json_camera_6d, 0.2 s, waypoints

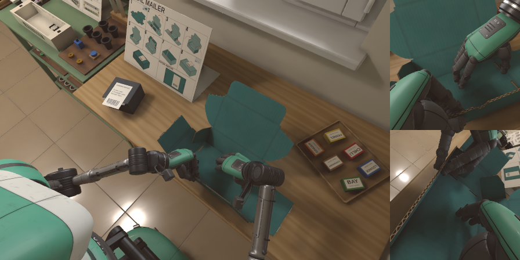R 123 160 888, 11 46 88, -74 -55 38, 96, tips 16 -7 124, 21 106 124, 4 107 125, -13 107 122, -28 104 102. L 2 148 862, 42 68 60, -64 70 -33, 0, tips 15 -34 123, 21 -46 124, 4 -47 124, -13 -48 122, -28 -49 109. Base. Camera 870, -9 -50 -86
{"right": {"position": [0.123, 0.160, 0.888], "rotation": [-0.662, 0.694, -0.283, -0.741, -0.551, 0.384], "gripper": 0.096, "thumb": [0.016, -0.007, 0.124], "index": [0.021, 0.106, 0.124], "middle": [0.004, 0.107, 0.125], "ring": [-0.013, 0.107, 0.122], "little": [-0.028, 0.104, 0.102]}, "left": {"position": [0.002, 0.148, 0.862], "rotation": [0.645, 0.244, -0.724, -0.637, 0.696, -0.332], "gripper": 0.000, "thumb": [0.015, -0.034, 0.123], "index": [0.021, -0.046, 0.124], "middle": [0.004, -0.047, 0.124], "ring": [-0.013, -0.048, 0.122], "little": [-0.028, -0.049, 0.109]}, "base": [0.000, 0.000, 0.000]}

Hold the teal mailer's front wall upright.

{"right": {"position": [0.124, 0.165, 0.894], "rotation": [-0.663, 0.689, -0.293, -0.740, -0.542, 0.398], "gripper": 0.096, "thumb": [0.016, -0.006, 0.124], "index": [0.021, 0.106, 0.124], "middle": [0.004, 0.106, 0.127], "ring": [-0.013, 0.107, 0.121], "little": [-0.028, 0.105, 0.102]}, "left": {"position": [0.006, 0.145, 0.866], "rotation": [0.648, 0.241, -0.722, -0.635, 0.695, -0.337], "gripper": 0.000, "thumb": [0.019, -0.061, 0.112], "index": [0.019, -0.030, 0.116], "middle": [0.005, -0.041, 0.120], "ring": [-0.012, -0.042, 0.119], "little": [-0.028, -0.049, 0.109]}, "base": [0.000, 0.000, 0.000]}
